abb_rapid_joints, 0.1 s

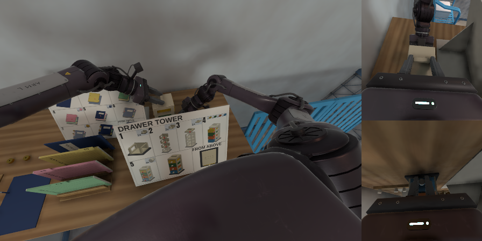R joints 33 55 -45 82 -61 11 25, 509 -229 29, 17 65 -74, -97 26 0, 14. L joints 96 12 -111 72 -26 41 -112, 529 -152 209, -20 -74 -64, -97 26 0, 43. Torso joints 750. Base. Camera 118 -36 649, 49 -26 -83, -47 -88 0
T_ROB_R: MoveAbsJ [33.4,55.3,-45.2,82.3,-61.4,10.7,24.5], vmax, fine, tool0;
T_ROB_R: g_MoveTo 14.4;
T_ROB_L: MoveAbsJ [96.2,11.6,-111.4,72.0,-25.7,40.6,-111.5], vmax, fine, tool0;
T_ROB_L: g_MoveTo 43.0;
Set_torso [749.9];
Set_base [0.0,0.0,0.0];

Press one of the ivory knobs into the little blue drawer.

T_ROB_R: MoveAbsJ [33.6,55.0,-45.3,82.2,-61.5,10.6,24.7], vmax, fine, tool0;
T_ROB_R: g_MoveTo 0.0;
T_ROB_L: MoveAbsJ [95.8,11.4,-111.7,71.8,-25.6,40.5,-111.7], vmax, fine, tool0;
T_ROB_L: g_MoveTo 33.2;
